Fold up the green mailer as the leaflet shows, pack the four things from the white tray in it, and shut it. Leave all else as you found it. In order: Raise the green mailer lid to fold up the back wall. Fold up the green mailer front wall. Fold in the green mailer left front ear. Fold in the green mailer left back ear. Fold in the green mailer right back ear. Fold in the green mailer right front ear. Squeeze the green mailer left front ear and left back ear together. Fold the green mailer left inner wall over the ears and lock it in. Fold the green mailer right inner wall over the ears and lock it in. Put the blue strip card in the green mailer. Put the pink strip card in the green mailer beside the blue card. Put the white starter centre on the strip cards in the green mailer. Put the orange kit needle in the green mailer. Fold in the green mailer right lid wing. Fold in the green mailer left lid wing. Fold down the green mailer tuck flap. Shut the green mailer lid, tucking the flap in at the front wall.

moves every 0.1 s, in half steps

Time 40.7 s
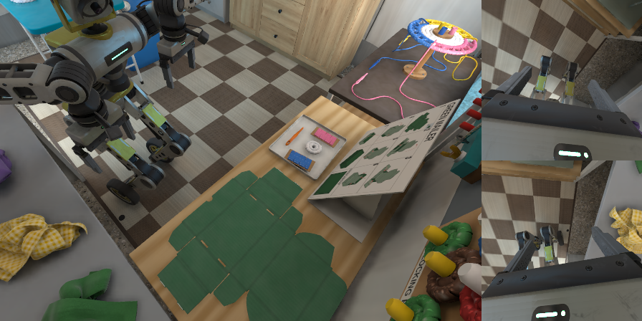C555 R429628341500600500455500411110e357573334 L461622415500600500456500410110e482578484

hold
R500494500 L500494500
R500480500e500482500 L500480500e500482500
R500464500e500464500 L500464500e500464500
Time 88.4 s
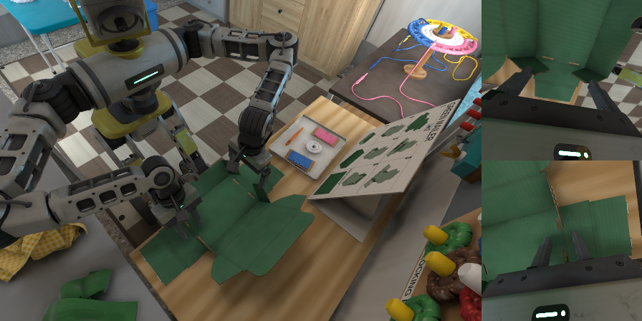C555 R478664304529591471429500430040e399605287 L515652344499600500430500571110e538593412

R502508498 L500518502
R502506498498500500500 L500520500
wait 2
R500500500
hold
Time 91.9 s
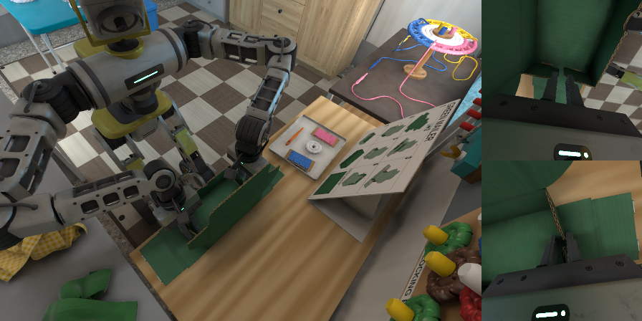C555 R478669303530591469429499429018e399607287 L514657342500600499429501571017e537596410

hold
R500502500502500500496
hold
R502502498500500500497
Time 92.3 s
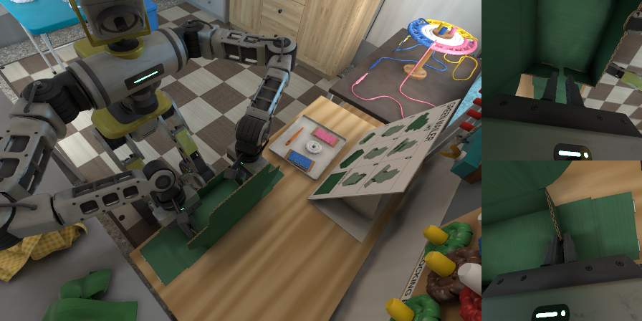C555 R478669304530591470429500429009e399608287 L514657342500600499429501571017e537596410

R502502498
R502502498500500500497
hold
R502506498
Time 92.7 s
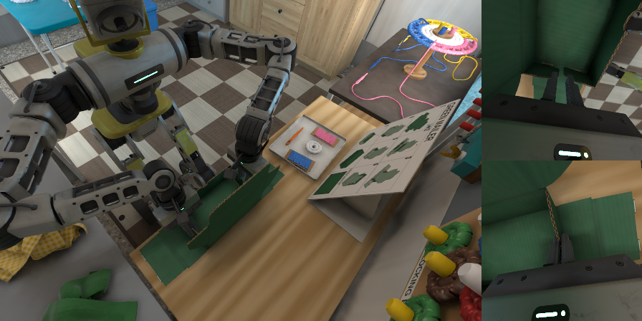C555 R478669304530591470429500429003e399608287 L514657342500600499429501571017e537596410

R502512498500500500505
R502520498
R502528498
R502530500
hold
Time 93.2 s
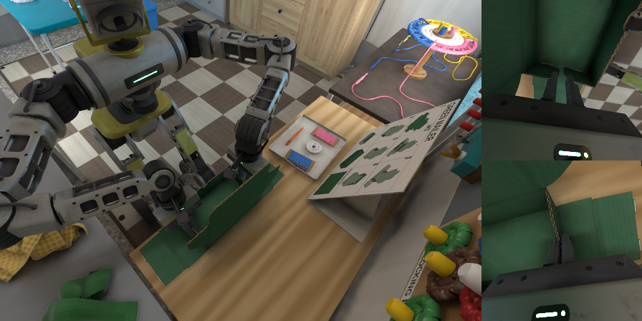C555 R478669304530590470429500430003e399608287 L514657342501600499429501571017e537596410

hold
L498508502504500502483
L498494504
L500474504500498502500
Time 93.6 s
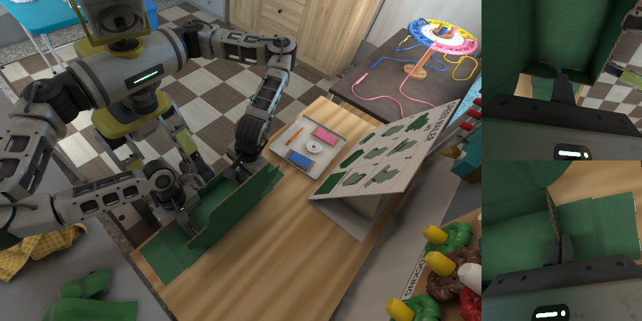C555 R478669304530590469429500430003e399608287 L514656343500600500429500571000e537596410

L504456510500494500500e502472514
L514468526500482500500e508474528
L526484538500470500500
L532492544500464502500
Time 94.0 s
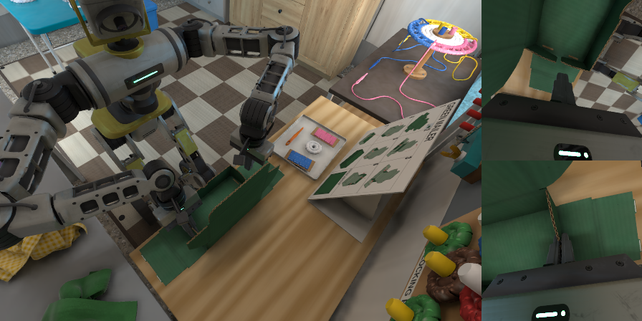C555 R478669304531590469429500430003e399608287 L517649349500600499419501558000e539592416

L532496542502464502500
R502530500 L534500536502464500500
L534506528502464500500
L534510520500464500500
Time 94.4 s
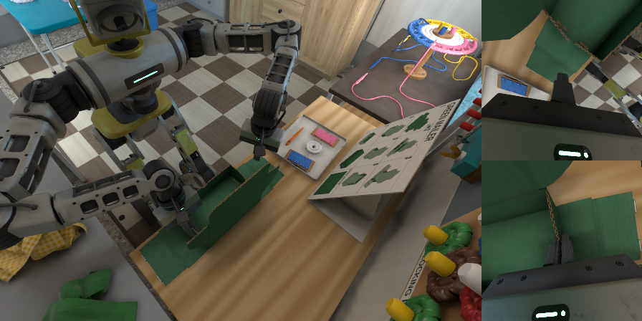C555 R478669304531590469429500429003e399608287 L523649357500600500407500536000e542592426

L534512516500464500500
L534512514502464500500
L534512514502464500500e502496518
L534514514500464500500
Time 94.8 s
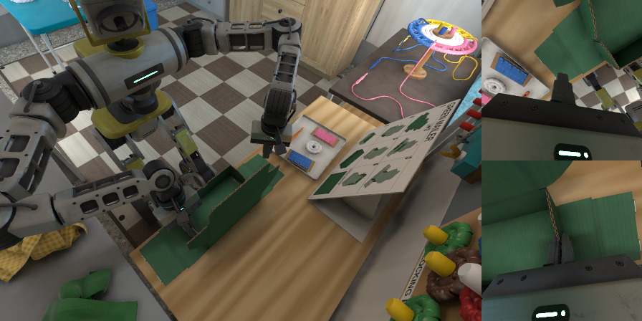C555 R478669304531590469429500429003e399608287 L531651361500600500400500505000e543592431

L534514514500464500500
L534514514500464500500
L534514514500464500500
L532516514500464500500
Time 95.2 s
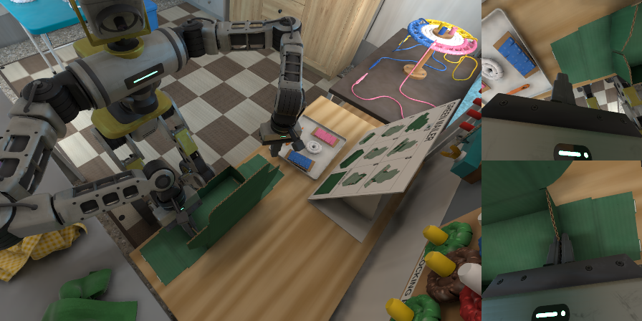C555 R478669304531590469429500430003e399608287 L538654364500600500402500481000e544594436

L532518512500464500500
L528522506500464502500
L526528500500464502500
L524534496502464500500
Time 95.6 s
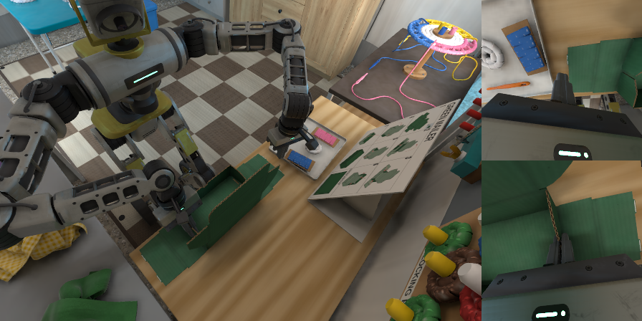C555 R478669304531590469429500430003e399608287 L545659366500600500413500451000e544596438

L520538492502464500500e500508490
L514534492500470500500
L512526492500478500500
L508518494500488500500
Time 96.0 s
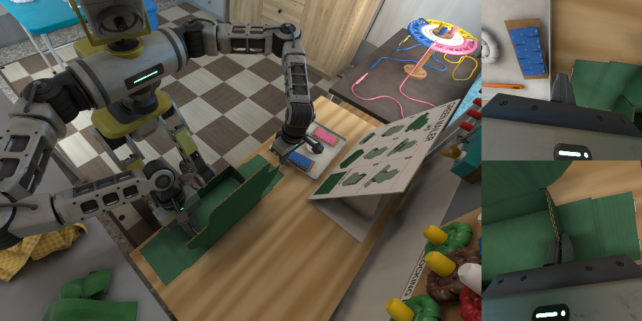C555 R478669304531590469429500430003e399608287 L547665365500600500425500434000e544598435

L504510498500496500500
hold
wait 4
L502502496
hold
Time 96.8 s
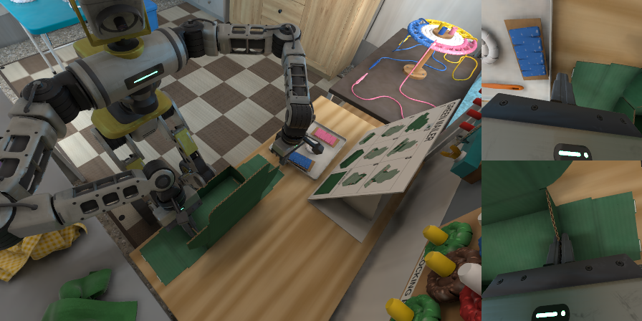C555 R478669304531590469429500430003e399608287 L547666365500600500425500434000e544599435

L502502496
hold
hold
L498516494
L494528492500498500500
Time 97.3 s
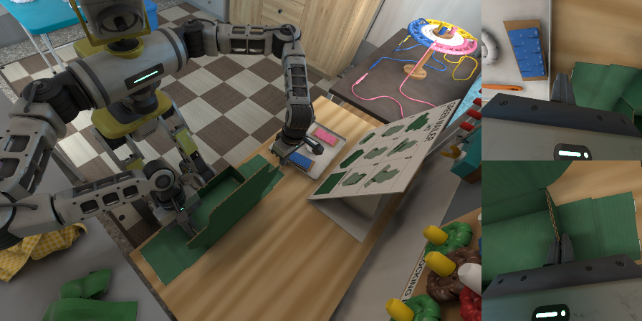C555 R478669304531590469429500430003e399608287 L547667364500600500425500434000e544599435

L494526492
L496518492
L496510492
L494504490
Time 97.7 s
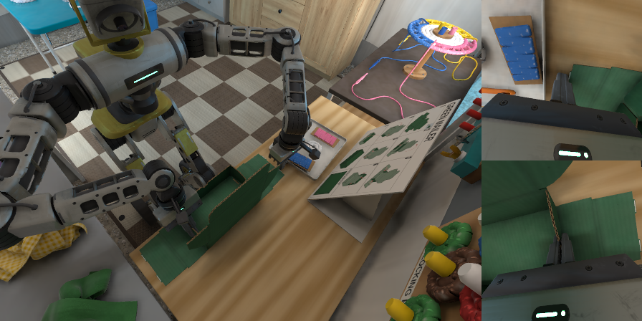C555 R478669304531590469429500430003e399608287 L546670363500600500426500433000e544601433

L490504488498500500500
L492504488494500496500
L492502488488502490500
L492498488480502486500
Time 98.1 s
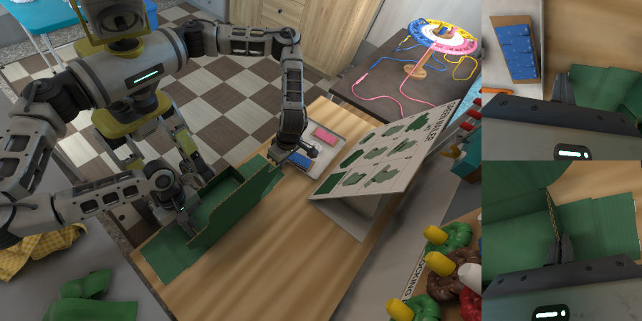C555 R478669304531590469429500430003e399608287 L546670362506600496426502433000e544600434

L492496488472502484500
L490492486468502486500e500494546
Re510506502 L488490486464500494500
L486490486462500504500
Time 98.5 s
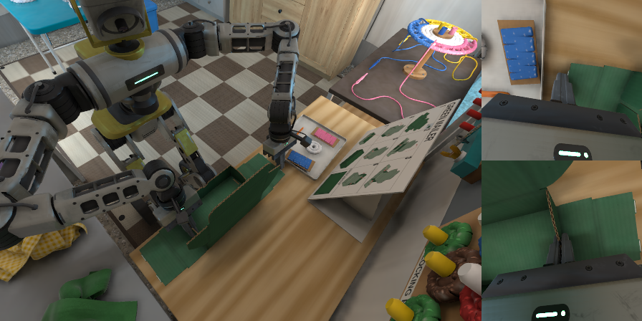C555 R478669304530590469429500430003e399608287 L546669362517595475427495432000e544600445

L486492488464500516500
L486494488468500524500
L484492486470500526500
L482490484472500528500
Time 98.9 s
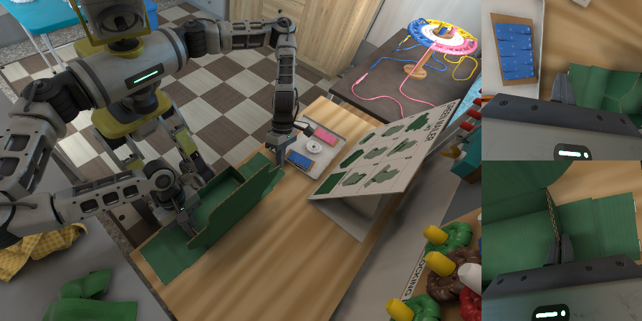C555 R478669304530590469429500430003e399607287 L545666361506588453431470434000e543603457

L478490482474500530500
R502530500 L474490478474498528500
L468490470474498528500
L472490470474496526500
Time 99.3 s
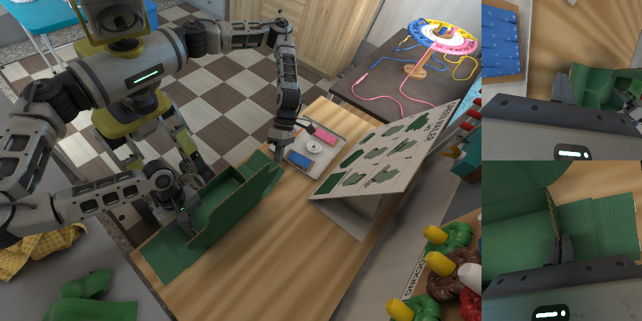C555 R478669304531590469429500430003e399607287 L540663357490577437441444441000e542607462

L476500476482496520500
L476516478490498512500
L478528482494500506500
L480534482498504502500
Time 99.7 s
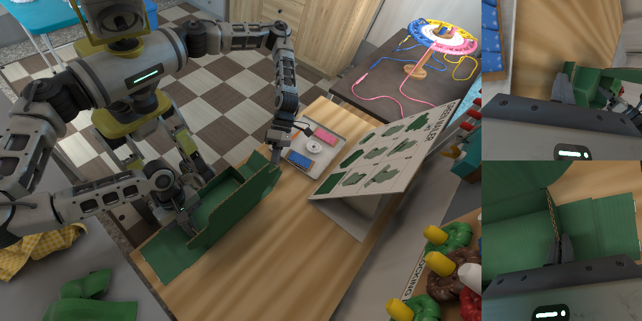C555 R478669304530590469429500430003e399607287 L538663354486568428449433446000e541609463

L478530482504506502500
L488500482504504498500
L490472486
L486460482502502498500
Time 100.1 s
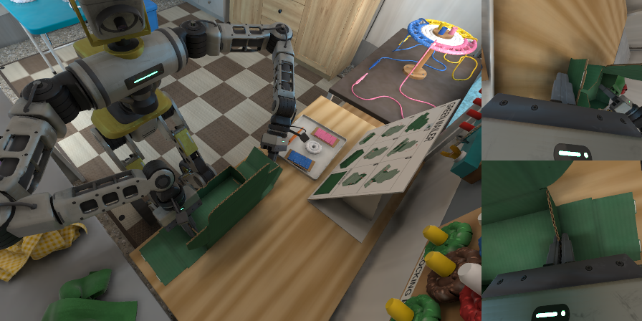C555 R478669304531590469429500430003e399607287 L534665351484570430447434447000e542609459

L482456478502502498500
R502532500502500504505 L482460478502500498500e506474480
L486470482502500498500e504476482
L492482486502500498500e504488488
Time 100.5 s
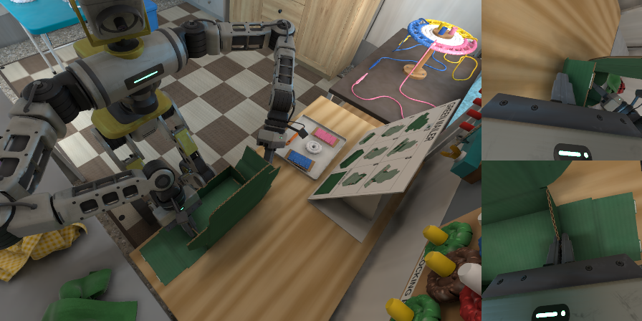C555 R478669304531590469429500430003e399607287 L530655347485571432445436446000e543605455

L496492492
hold
hold
hold
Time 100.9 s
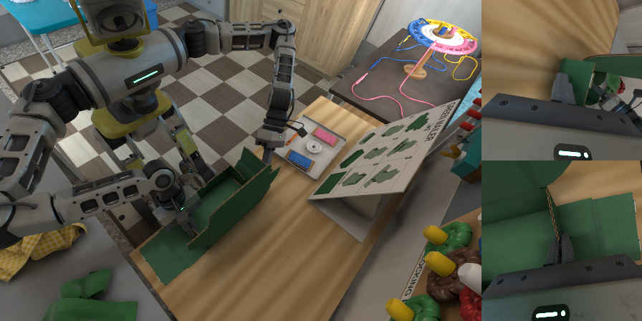C555 R478669304531590469429500430003e399607287 L529654346485572432445437445000e543604454

L496504490492500508540
L488506482484500516540
R502530500 L480508474482500520539
L472504466484500518500
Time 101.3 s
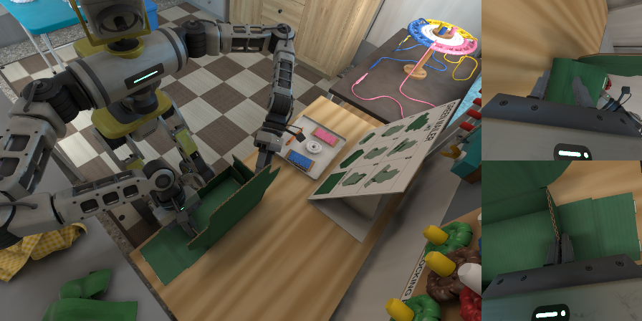C555 R478669304531590469429500430003e399607287 L525654342478562424453425453044e543608455

L466502462494500508500
L466502462506502496500
L470504468516502484500
L478508476524500478500
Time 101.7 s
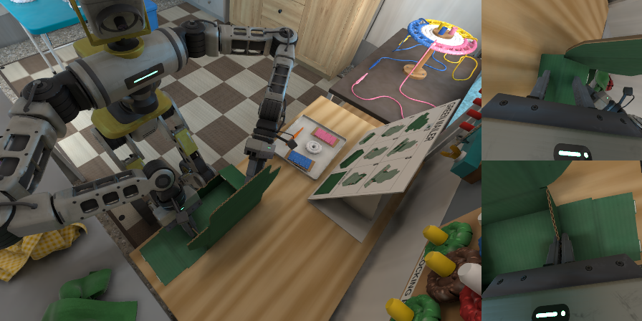C555 R478669304531590469429500430003e399607287 L518654335481567428448431450044e544607446

L488512486526498474500e500462440
L496514492526498472500
L496516494524498470500
L498518496520496468500
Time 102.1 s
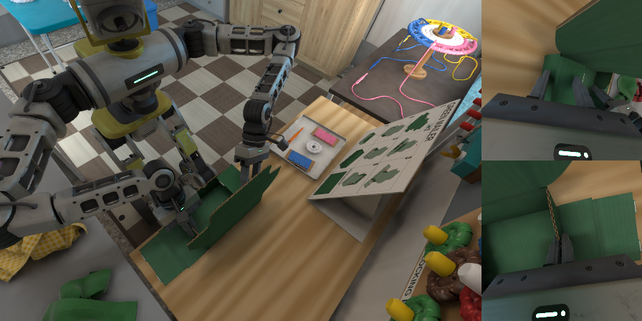C555 R478669304531590469429500430003e399607287 L517655334496580440438451439045e544599434

L498520496516494468500
L500522496514494468500
L500526498514496466500
L502528500514496466500
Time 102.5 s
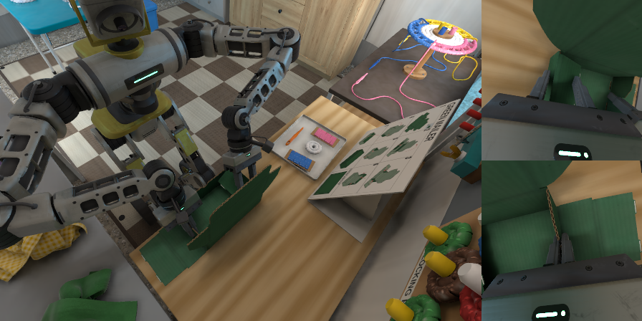C555 R478669304531590469429500430003e399607287 L517658334520583449431475432045e541595422

L506530504510496466497e484494450
L510528506506496466500e484496456
L512528510504498472500
L514524510504500482500
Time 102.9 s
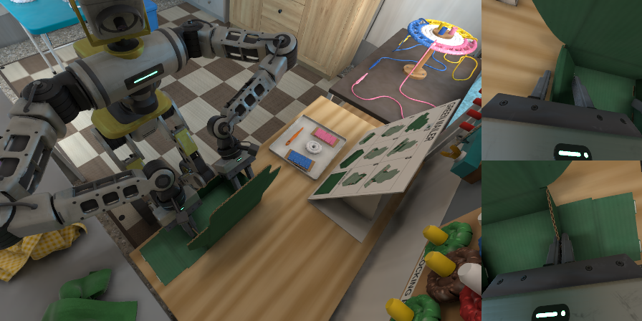C555 R478669304531590469429500430003e399607287 L518664336542578453429497430042e538595413

L510516508502500490500
L506510504
L504506500502500498503
hold
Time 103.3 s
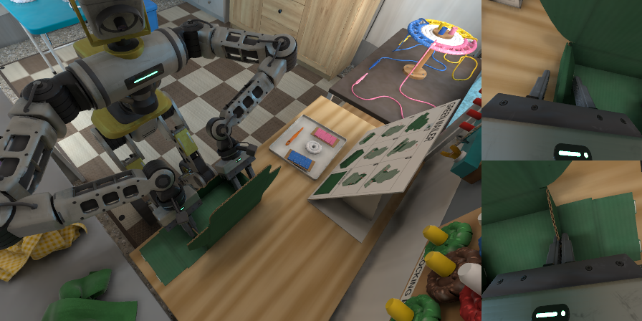C555 R478669304531590469429500430003e399607287 L519665337545576454428500430045e538596412

hold
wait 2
L504502498500500502461
hold
L504504500502498500500
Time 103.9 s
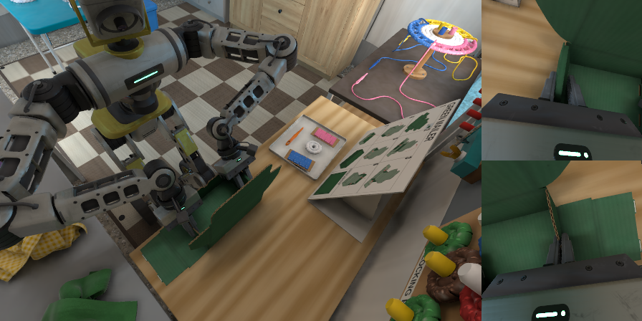C555 R479669304531590469429500430003e400607287 L519665337544577453429498430019e538596413

L506504500
hold
hold
L498504492
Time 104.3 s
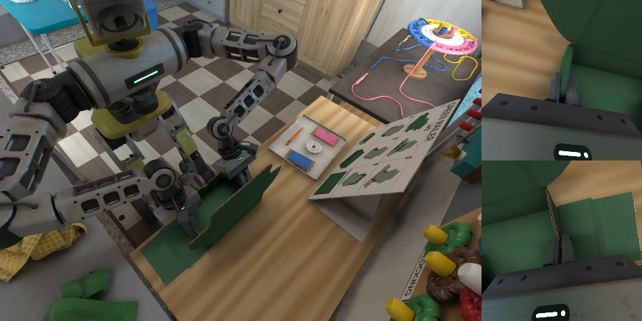C555 R479669304531590469429500430003e400607287 L519665337546577455429500429009e538596413

L498504492500502500497
L498504492500502500497
L498504492500502500497
L498504492498502502497
L498504492498502502497
L498504492500502500497
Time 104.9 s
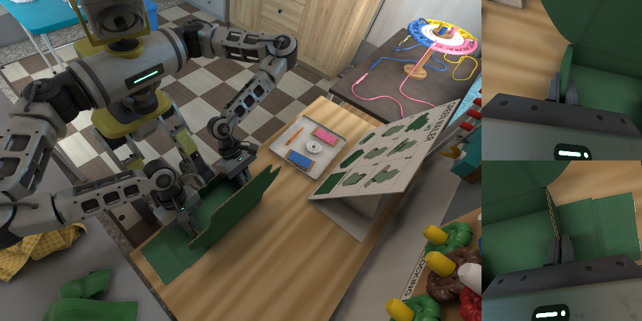C555 R479669304531590469429500430003e400607287 L520665337545577454429500430009e538596413

L498504492500502500497
hold
hold
L498512492498500502508
L498522494
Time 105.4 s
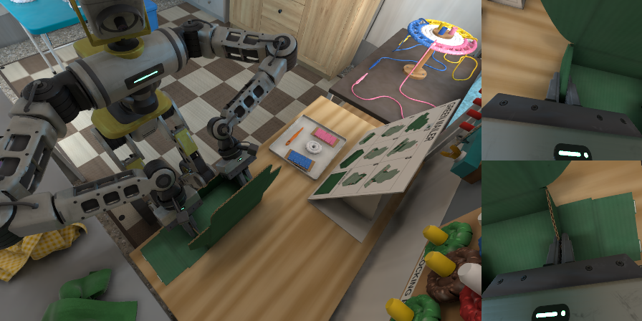C555 R479669304531590469429500430003e400607287 L520665337546576454429500429010e538596413

L496534494
L496540494500502502500
L496544494
L496550494e498522490
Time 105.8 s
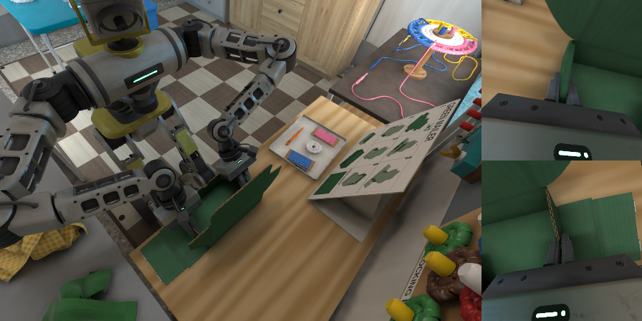C555 R479669304531590469429500430003e400607287 L519667337545577455429500429010e538598412

L498550494498502500508
hold
hold
hold
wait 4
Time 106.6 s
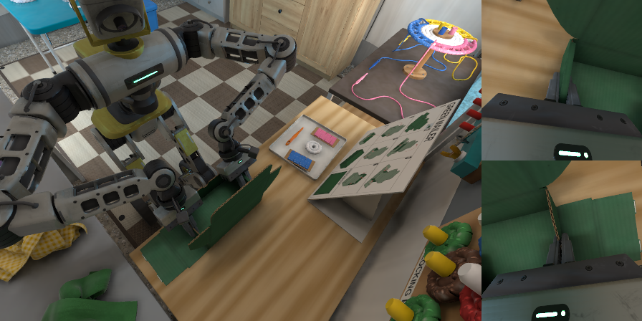C555 R479669304531590469429500430003e400608287 L519668337544578456429500429010e538597412

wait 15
R498530500502500504510 L500542492
L500538494
R496520502504500504500 L502532494
R496506506506498506500 L502526494
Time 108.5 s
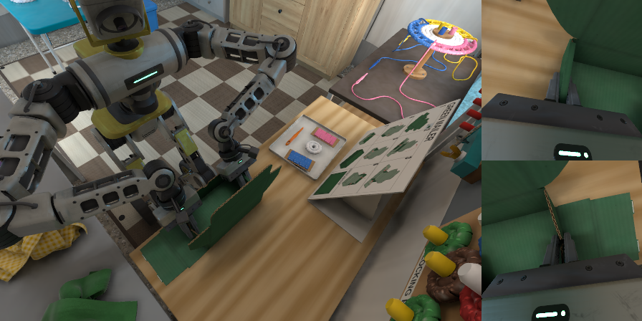C555 R478669303531590468429500430012e399607287 L519668337544579456429500429010e538597412

R492480512508498508500 L502522494
R490450514508500506500 L504520494
R490434510506500506500
R488440504506500508500 L504520496496498494506
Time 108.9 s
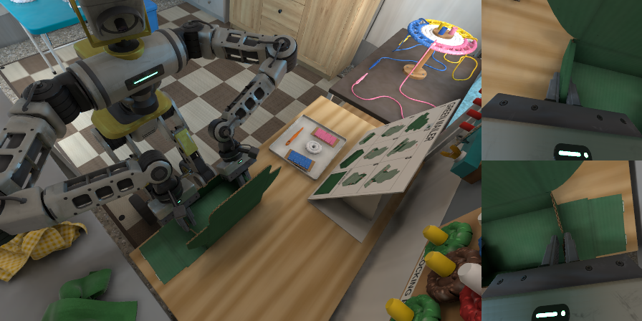C555 R476659306526593473429500429013e398603287 L519667337543579456429500430010e538597413

R482462488508500508500
R474486468510500508500
R464500448512500510500 L504520496
R456508430512500514500
